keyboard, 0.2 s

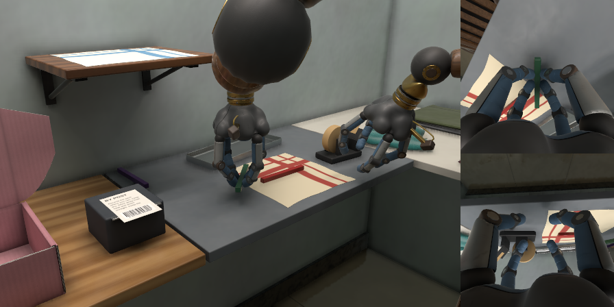R 341 372 998, -33 86 38, -92 -38 7, 72, tips 0 -46 179, 46 0 179, 0 46 179, -46 0 179. L 20 381 881, 0 100 0, -81 0 -59, 19, tips 0 20 178, 19 0 178, 1 -19 178, -19 1 178. Base. Camera 432, 0 34 94, 100 1 0

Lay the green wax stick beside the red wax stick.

L> d28 f2 w18 e11 x15
